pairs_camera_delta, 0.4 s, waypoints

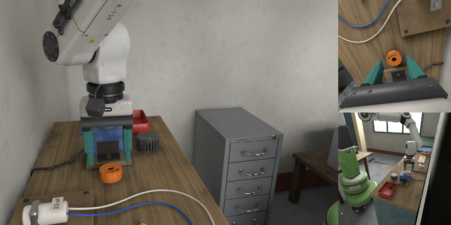R -122 88 566, -2 95 32, -98 4 -21, 62. Camera 1100, 2 -95 -32

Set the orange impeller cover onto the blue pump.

position x=+0 y=+32 z=+11 rotation rx=+0.0 ry=+0.0 rz=+0.0
